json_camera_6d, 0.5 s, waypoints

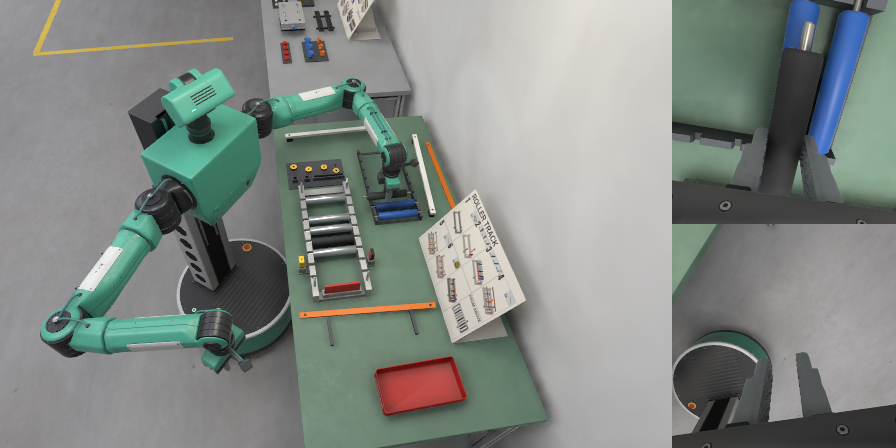R -283 367 1165, -3 60 80, -51 68 -53, 22. L 196 -114 1675, -3 60 80, 15 79 -59, 29. Base. Camera 1350, 3 -61 -80
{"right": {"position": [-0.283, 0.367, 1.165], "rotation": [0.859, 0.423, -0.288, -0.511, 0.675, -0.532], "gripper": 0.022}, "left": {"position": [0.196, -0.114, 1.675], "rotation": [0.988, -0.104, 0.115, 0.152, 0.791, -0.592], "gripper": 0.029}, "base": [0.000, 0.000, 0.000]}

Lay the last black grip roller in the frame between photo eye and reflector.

{"right": {"position": [-0.283, 0.368, 1.165], "rotation": [0.859, 0.423, -0.288, -0.511, 0.676, -0.531], "gripper": 0.022}, "left": {"position": [0.097, 0.000, 1.555], "rotation": [0.988, -0.102, 0.116, 0.151, 0.791, -0.593], "gripper": 0.000}, "base": [0.000, 0.000, 0.000]}
